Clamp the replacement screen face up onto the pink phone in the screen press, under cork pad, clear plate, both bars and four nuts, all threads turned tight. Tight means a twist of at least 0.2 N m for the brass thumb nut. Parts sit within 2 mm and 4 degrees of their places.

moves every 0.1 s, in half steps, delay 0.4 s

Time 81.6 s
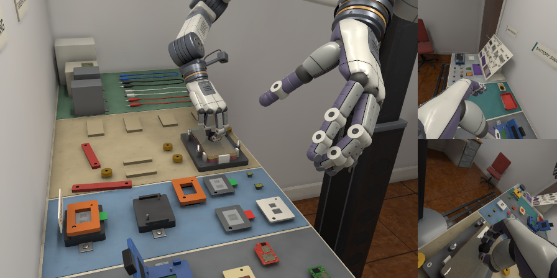C527 R508607465500600498556499417017t515530624i524562625m506561625r490543556l478542551e504541563 L527543345430570486467487594096t515512623i521394624m504394625r487393622l472396602e631518357

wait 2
Rt500509498i499495499m500496498
Rt500503499i499498499m500498499
Rt500499500i500501500m500501500
Rt500497500i500503500m500503500
Rt500495500i500505500m500505500
Rt500490500i500510500m500512500r500499502l500500502
Rt500494500m500509500r500498506l500499503
Rr500498504l501497504
Rr500497504l501498505
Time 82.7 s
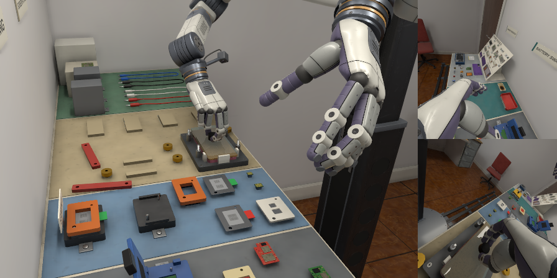C527 R508606465500600498556499417020t515528624i524563625m506563625r490543556l478542551e504541563 L527543345430570486467487594096t515512623i521394624m504394625r487393622l472396602e631518357

Rr500498503l500500503
Rr500499503l500500503
Rr500500502
Rr500500502l501499502
hold
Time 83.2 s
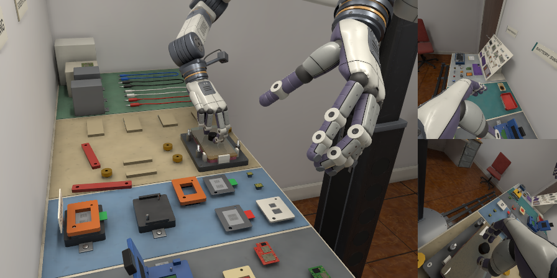C527 R508607466500600498556499417038t515520624i524573625m506573625r490540561l479539555e504541563 L527543345430570486467487594096t515512623i521394624m504394625r487393622l472396602e631518357

Rr500501501
Rr500501501
R500496500
R500490500
R500480500
R500468500
R500464500
R498470501
